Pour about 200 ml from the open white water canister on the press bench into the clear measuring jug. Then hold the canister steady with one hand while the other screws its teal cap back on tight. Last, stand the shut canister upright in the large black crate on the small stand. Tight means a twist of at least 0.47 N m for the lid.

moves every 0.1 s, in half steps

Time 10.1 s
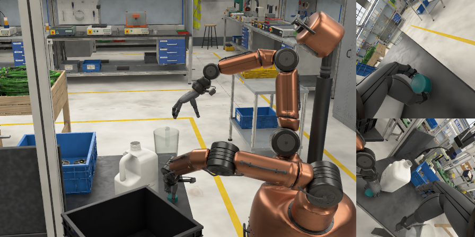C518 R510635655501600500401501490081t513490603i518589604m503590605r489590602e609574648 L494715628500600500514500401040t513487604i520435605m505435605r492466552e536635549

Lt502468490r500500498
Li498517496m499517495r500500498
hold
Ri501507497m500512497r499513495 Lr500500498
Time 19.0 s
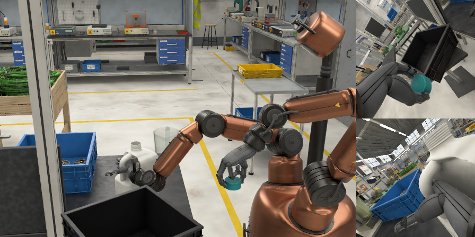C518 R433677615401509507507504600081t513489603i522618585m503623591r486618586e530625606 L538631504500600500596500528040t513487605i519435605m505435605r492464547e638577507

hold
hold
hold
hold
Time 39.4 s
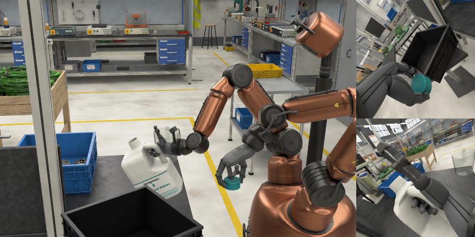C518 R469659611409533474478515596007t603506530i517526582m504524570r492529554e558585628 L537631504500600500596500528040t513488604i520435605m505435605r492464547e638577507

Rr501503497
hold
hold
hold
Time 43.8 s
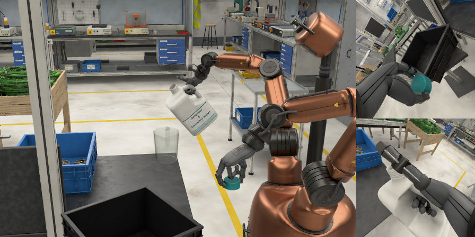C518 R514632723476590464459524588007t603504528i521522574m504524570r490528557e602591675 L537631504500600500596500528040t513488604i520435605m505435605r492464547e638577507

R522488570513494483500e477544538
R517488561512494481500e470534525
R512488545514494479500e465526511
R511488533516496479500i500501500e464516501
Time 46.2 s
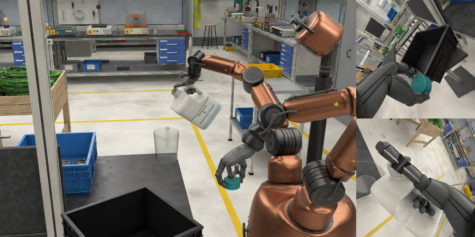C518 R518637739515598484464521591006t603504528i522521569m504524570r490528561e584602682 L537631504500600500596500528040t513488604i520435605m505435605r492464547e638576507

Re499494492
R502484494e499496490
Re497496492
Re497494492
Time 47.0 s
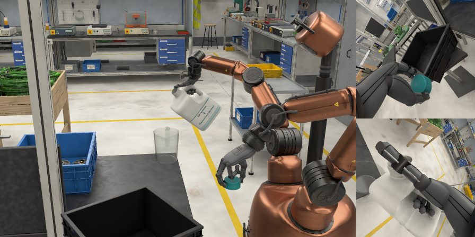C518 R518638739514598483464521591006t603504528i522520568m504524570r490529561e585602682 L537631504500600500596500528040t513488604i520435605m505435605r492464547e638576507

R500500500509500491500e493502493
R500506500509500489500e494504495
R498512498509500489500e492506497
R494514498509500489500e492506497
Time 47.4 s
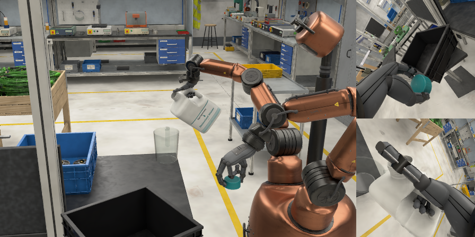C518 R517643739518597485464520591005t603504528i522520567m504524570r490529561e584604683 L537631504500600500596500527040t513488604i520435605m505435605r492464547e638577507

R496514500511500489500e490506497
R498510502511500487500e488506495
R500508500511500487500e484506495
R496504496511500487500e486506495
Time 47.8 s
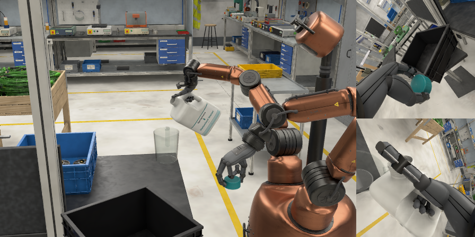C518 R517649741523597488465519592006t603504528i522520567m504524570r490529562e582606683 L537631504500600500596500527040t513488604i520435605m505435605r492464547e638577507

R498500496513500483500
R500492498514500481500
R502488498516500479500
R502488494516500479500
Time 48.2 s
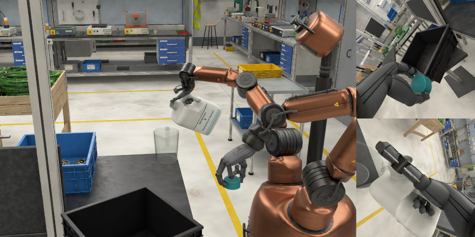C518 R517651741533594494468518593006t603504528i522520568m504524570r490529562e578608683 L537630504500600500596500528040t513488604i520435605m505435605r492464547e638577507

R497486492514498479500
R498484494514500479500
R500484496516500479500e480518498
R500484494518500478500e482518499
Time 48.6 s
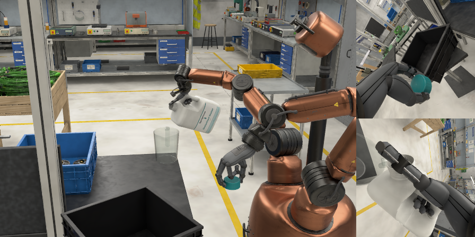C518 R516651741543590499469516594005t603504528i522520567m504524570r489529562e574610683 L537631504500600500596500528040t513488604i520435605m505435605r492464547e638577507

R502486496516500477500e479514494
R495480492516500479500e475510488
R493480493514500481500e477512488
R493480493513500483500e479510488
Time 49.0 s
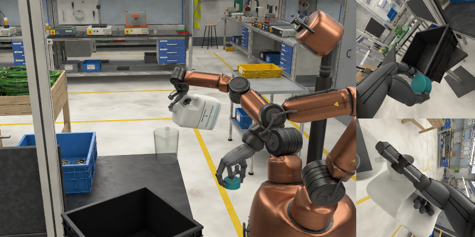C518 R516650740552585504470514595005t603504528i522519566m504524570r489529562e570614683 L537631504500600500596500528040t513488604i520435605m505435605r492464547e638576507

R500482494513500485500e487508491
Re493506493
R504486498
hold
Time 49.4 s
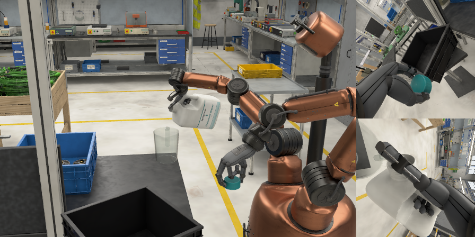C518 R516650740555583506471513595005t603504528i522519565m504524570r489529563e568615683 L537631504500600500596500528040t513488604i520435605m505435605r492464547e638577507

hold
hold
R500484494
hold
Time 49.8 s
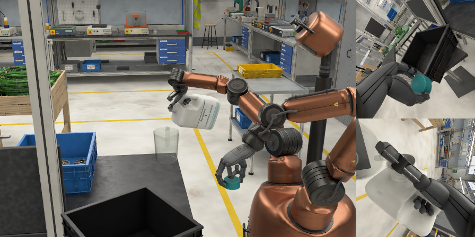C518 R515650740555583506471513595005t603504528i522519565m504524570r489529563e568615683 L537631504500600500596500528040t513488604i520435605m505435605r492464547e638577507

hold
hold
R502486496
hold
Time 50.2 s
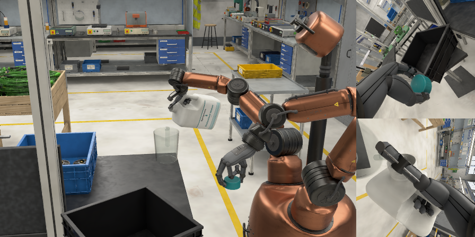C518 R516650741555583506471513595005t603504528i522519565m504524570r489529563e568615683 L537631504500600500596500528040t513488604i520435605m505435605r492464547e638577507

hold
hold
R502484496
hold
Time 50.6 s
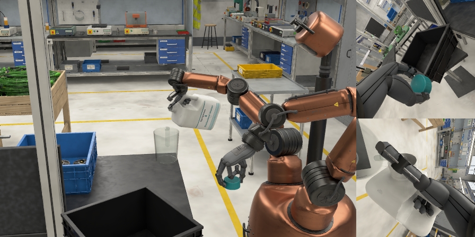C518 R516650740555583506471513595005t603504528i522519565m504524570r489530564e568615683 L537631504500600500596500528040t513488604i520435605m505435605r492464547e638577507

hold
hold
hold
hold
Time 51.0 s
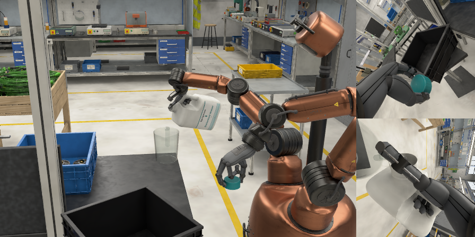C518 R516650740555583506471513595005t603504528i522519565m504524570r489530564e568615683 L537631504500600500596500528040t513488604i520435605m505435605r492464547e638577507

hold
hold
hold
hold
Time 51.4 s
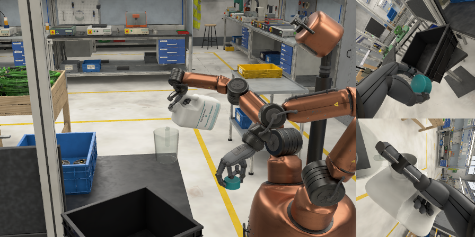C518 R516650741555583506471513595005t603504528i522519566m504524570r489530564e568615683 L537631504500600500596500528040t513488604i520435605m505435605r492464547e638577507

hold
hold
hold
hold
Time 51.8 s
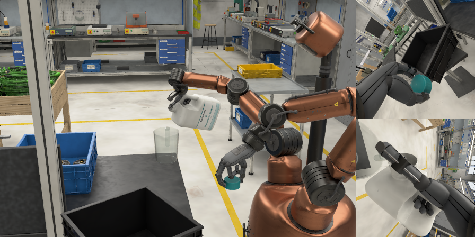C518 R516650740555583506471513595005t603504528i522519566m504524570r489530564e568615683 L537631504500600500596500528040t513488604i520435605m505435605r492464547e638577507

hold
Lt502467490
hold
hold
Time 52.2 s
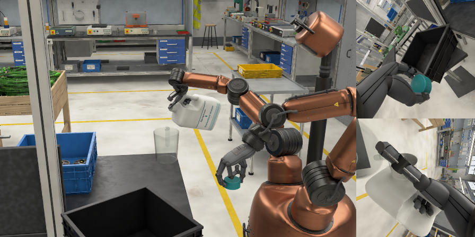C518 R516650741555583506471513595005t603504528i522519566m504524570r489530564e568615683 L537631504500600500596500528040t513488604i520435605m505435605r492464547e638577507

hold
hold
hold
hold
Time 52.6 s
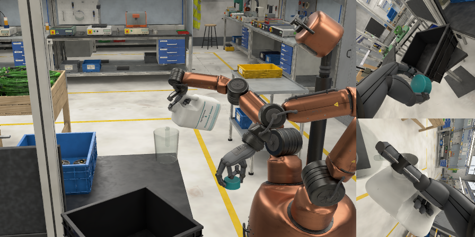C518 R516650740555583506471513595005t603504528i522519565m504524570r489530564e568615683 L537631504500600500596500528040t513488604i520435605m505435605r492464547e638577507

hold
hold
hold
hold
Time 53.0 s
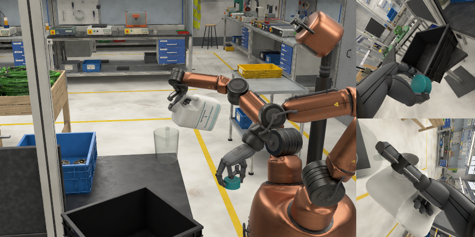C518 R516650740555583506471513595005t603504528i522519566m504524570r489530565e568615683 L537631504500600500596500528040t513488604i520435605m505435605r492464547e638577507

hold
hold
hold
hold
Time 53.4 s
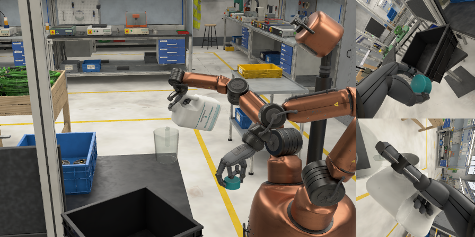C518 R516650740555583506471513595005t603504528i522519566m504524570r489530565e568615683 L537631504500600500596500528040t513488604i520435605m505435605r492464547e638577507

hold
hold
hold
hold
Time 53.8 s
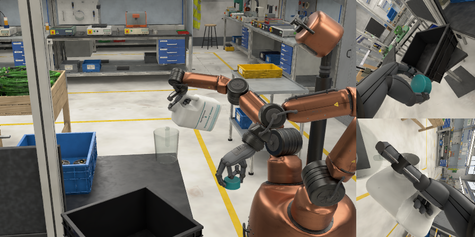C518 R516650740555583506471513595005t603504528i522519566m504524570r489530565e568615683 L537631504500600500596500528040t513488604i520435605m505435605r492464547e638577507

hold
hold
hold
hold
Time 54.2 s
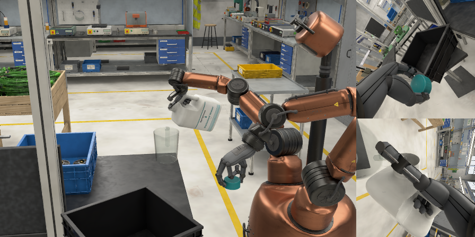C518 R516650741555583506471513595005t603504528i522520566m504524570r489530565e568615683 L537631504500600500596500528040t513488604i520435605m505435605r492464547e638577507

hold
hold
hold
hold
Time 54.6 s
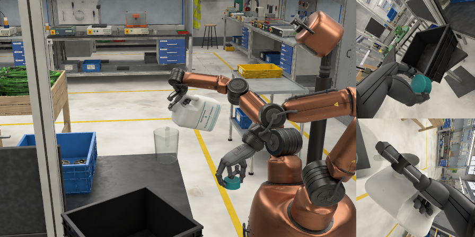C518 R516650740555583506471513595005t603504528i522520566m504524570r489530565e568615683 L537631504500600500596500528040t513488604i520435605m505435605r492464547e638577507

hold
hold
hold
hold
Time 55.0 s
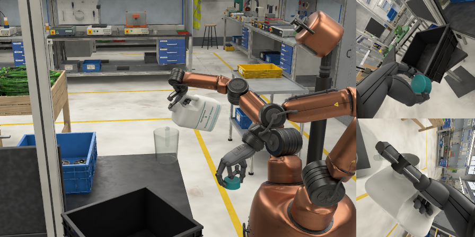C518 R516650741555583506471512595005t603504528i522520566m504524570r489530565e568615683 L537631504500600500596500528040t513488604i520435605m505435605r492464547e638577507

hold
hold
hold
hold
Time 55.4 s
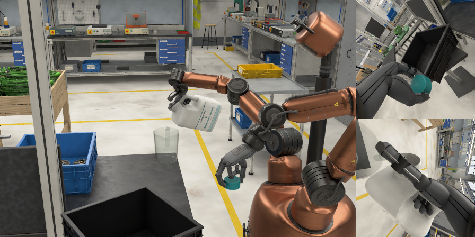C518 R516650740555583506471513595005t603504528i522519566m504524570r489530565e568615683 L537631504500600500596500528040t513488604i520435605m505435605r492464547e638577507

hold
hold
hold
hold
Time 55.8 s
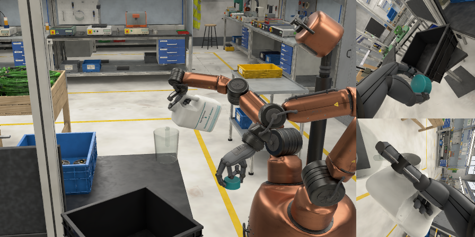C518 R516650740555583506471512595005t603504528i522520566m504524570r489530566e568615683 L537631504500600500596500528040t513488604i520435605m505435605r492464547e638577507

hold
hold
hold
hold
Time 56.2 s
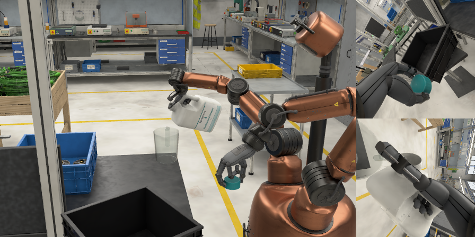C518 R516650740555583506471512595006t603504528i522520566m504524570r489530566e568615683 L537631504500600500596500528040t513488604i520435605m505435605r492464547e638577507

hold
hold
hold
hold
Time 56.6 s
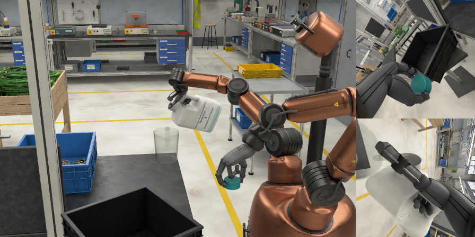C518 R516650741555583506471512595006t603504528i522520567m504524570r489530566e568615683 L537631504500600500596500528040t513488604i520435605m505435605r492464547e638577507

hold
hold
hold
hold
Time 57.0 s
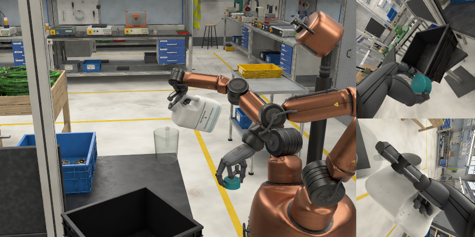C518 R516650741555583506471512595006t603504528i522520567m504524570r489530566e568615683 L537631504500600500596500528040t513488604i520435605m505435605r492464547e638577507

hold
hold
hold
hold
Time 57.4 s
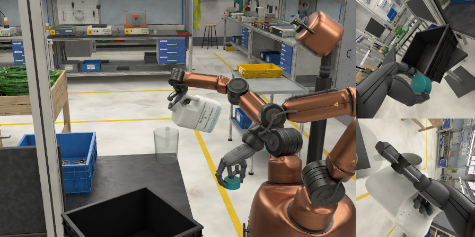C518 R516650740555583506471512595006t603504528i522520567m504524570r489530566e568615683 L537631504500600500596500528040t513488604i520435605m505435605r492464547e638577507

R502486496507500491500
R502490496509500489500
R504494496511500487500
R504496496513500483500
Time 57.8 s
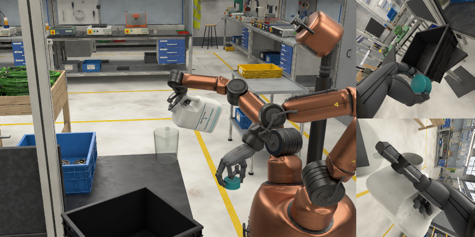C518 R516651741559581508471512595006t603504528i522520567m504524570r489531567e568616683 L537631504500600500596500528040t513488604i520435605m505435605r492464547e638577507

R504492498513500483500
R502488496515500483500
R500486494515500483500
R497484492513500483500 Lt504467490
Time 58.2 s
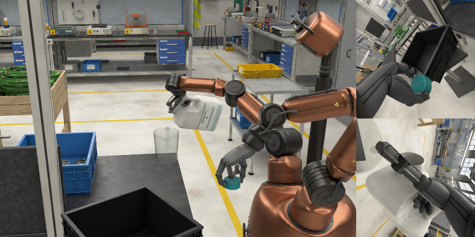C518 R516652741565575511472509596005t603504528i522519567m504524570r489531567e565617682 L537631504500600500596500528040t513488604i520435605m505435605r492464547e638577507

R497482492511500485500
R498482494511500487500
hold
R502486496
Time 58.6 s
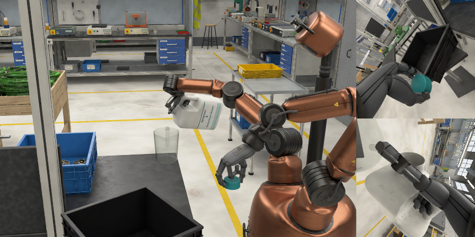C518 R516651741568572513473509596005t603504528i522519566m504524570r489531567e563618681 L537631504500600500596500528040t514488604i520435605m505435605r492464547e638577507

hold
hold
hold
hold
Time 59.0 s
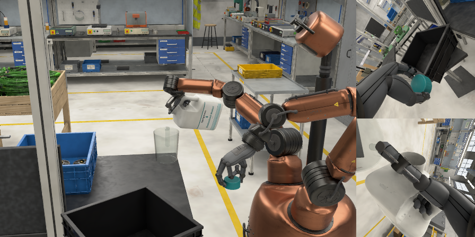C518 R516651741568572513473509596005t603504528i522519566m504524570r489531567e563618681 L537631504500600500596500528040t514488604i520435605m505435605r492464547e638577507

hold
hold
Lt501467490
hold
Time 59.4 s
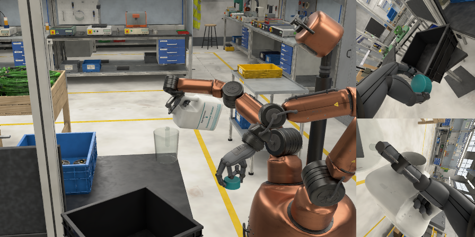C518 R516651741568572513473509596006t603504528i522520567m504524570r489531567e563618681 L537631504500600500596500528040t514488604i520435605m505435605r492464547e638577507

hold
hold
hold
hold
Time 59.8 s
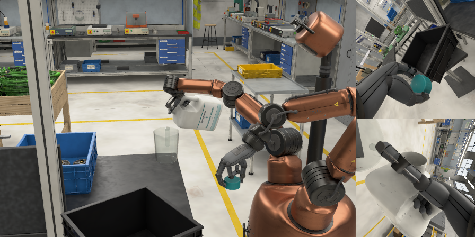C518 R516651741568572513473509596005t603504528i522519566m504524570r489531567e563618681 L537631504500600500596500528040t513488604i520435605m505435605r492464547e638577507

hold
hold
hold
hold
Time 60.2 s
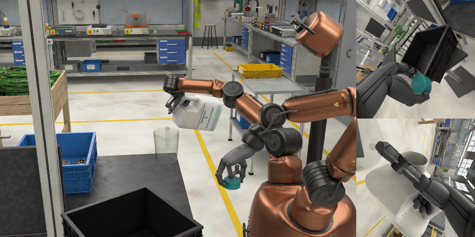C518 R516651741568572513473509596005t603504528i522519567m504524570r489531568e563618681 L537631504500600500596500528040t513488604i520435605m505435605r492464547e638577507

hold
hold
hold
hold
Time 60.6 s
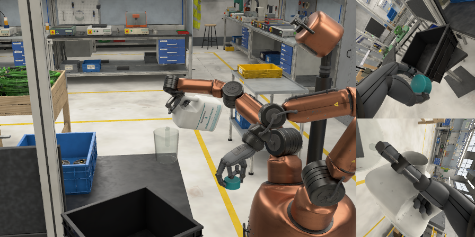C518 R516651741568572513473509596006t603504528i522520567m504524570r489531568e563618681 L537631504500600500596500528040t513488604i520435605m505435605r492464547e638577507

hold
hold
hold
hold
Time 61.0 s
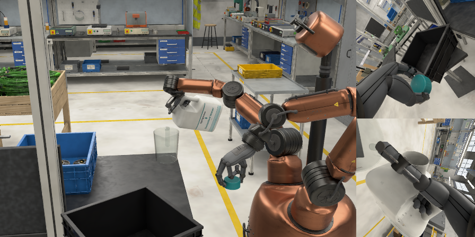C518 R516651741568572513473509596006t603504528i522520567m504524570r489531568e563618681 L537631504500600500596500528040t513488604i520435605m505435605r492464547e638577507

hold
hold
hold
hold
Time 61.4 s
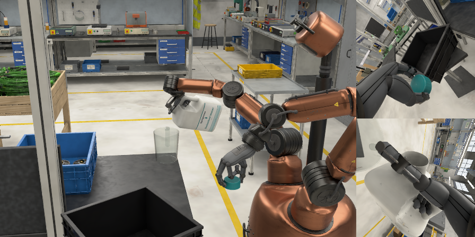C518 R516651741568572513473509596006t603504528i522520567m504524570r489531568e563618681 L537631504500600500596500528040t513488604i520435605m505435605r492464547e638577507

hold
hold
hold
hold
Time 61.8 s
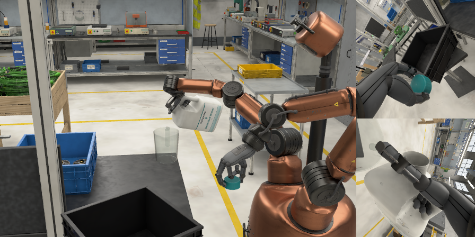C518 R516651741568572513473509596005t603504528i522519567m504524570r489531568e563618681 L537631504500600500596500528040t513488604i520435605m505435605r492464547e638577507

hold
hold
hold
hold
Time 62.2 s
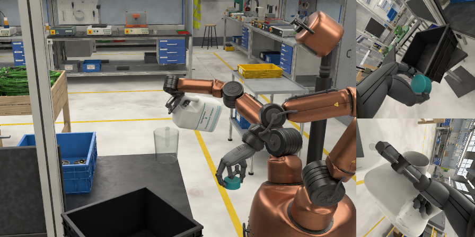C518 R516651741568572513473508596006t603504528i522520567m504524570r489531568e563618681 L537631504500600500596500528040t513488604i520435605m505435605r492464547e638577507

hold
hold
hold
hold
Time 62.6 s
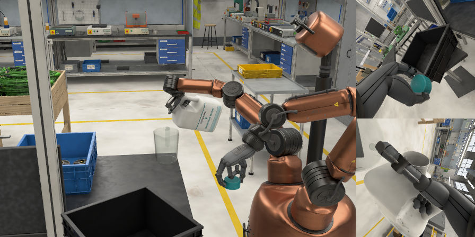C518 R516651741568572513473509596006t603504528i522520567m504524570r489531568e563618681 L537631504500600500596500528040t513488604i520435605m505435605r492464547e638577507

hold
hold
R500486496507496493500
R500484498509494491500
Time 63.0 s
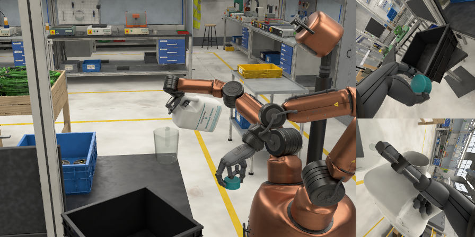C518 R516651741568572514471508595005t603504528i522519567m504524570r489531568e563618681 L537631504500600500596500528040t513488604i520435605m505435605r492464547e638577507

R498484502511492489500 Lt504467490
R496484504513488487500
R494484504513486485500
R496484502511486487500e506508503
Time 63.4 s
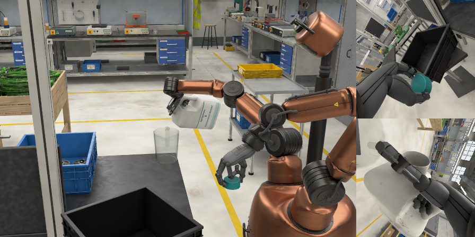C518 R515651743570568522465507593005t603504528i522519567m504524570r489531568e564618681 L537631504500600500596500528040t514488604i520435605m505435605r492464547e638577507

R496484502513486487500e509510507
R496484504513488487500e508506503
R494482504513488487500e504498500
R496484504513488487500e506496498
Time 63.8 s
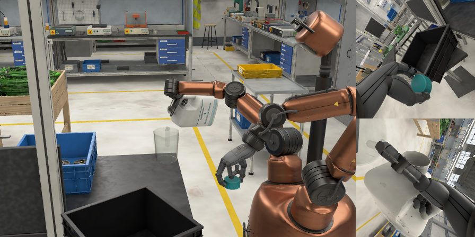C518 R514650745572562532455506589005t603504528i522519567m504524570r489531568e565619683 L537630504500600500596500528040t514488604i520435605m505435605r492464547e638576507

R498486502513490489500e506496496
R498484502511492491500e504498496
Re502496498 Lt501467490
hold
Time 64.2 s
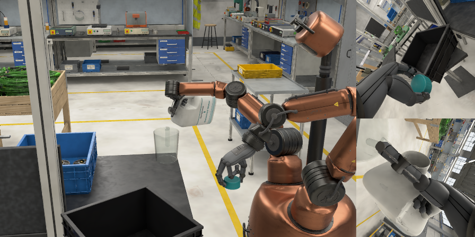C518 R514650746572560536451506587006t603504528i522520568m504524570r489532569e566619683 L537630504500600500596500528040t514488604i520435605m505435605r492464547e638577507

hold
R500486494510500495500
hold
hold
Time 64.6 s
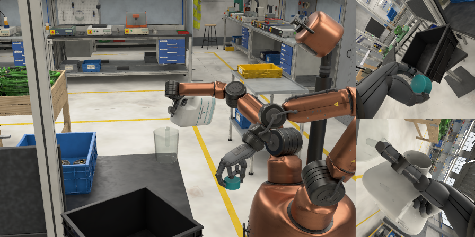C518 R514650746572559537451505587006t603504528i522520568m504524570r489532569e566619683 L537631504500600500596500528040t513488604i520435605m505435605r492464547e638577507

hold
hold
hold
hold
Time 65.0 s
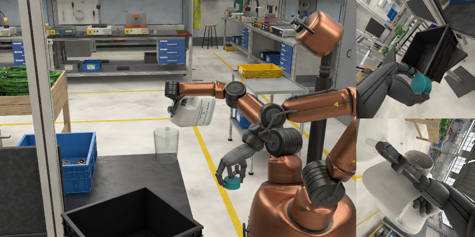C518 R514650746572559537451505587006t603504528i522520569m504524570r489533570e566619683 L537631504500600500596500528040t513488604i520435605m505435605r492464547e638577507

hold
hold
hold
R502484496508500499500
